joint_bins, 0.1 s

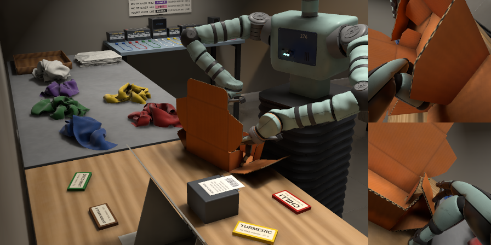R joints 80 50 -125 129 132 106 -67, 414 -161 65, 44 17 -88, 90 -14 42, 81, tips 9 -10 103, 21 112 90, 3 83 106. L joints 58 48 -77 94 69 -30 -15, 502 93 15, 35 1 -94, -18 98 -5, 0, tips 12 -22 104, 17 -32 101, 4 -33 102. Torso joints 281. Base. Camera 1447 1009 686, -57 -74 -37, -79 62 -2

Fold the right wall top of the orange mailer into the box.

129 121 131 128 129 141 120 255 128 128 128 128 128 128 128 129 127 128 128 128 128 128 128 128 0 128 128 128 128 128 128 128 128 128 128 128 128 128
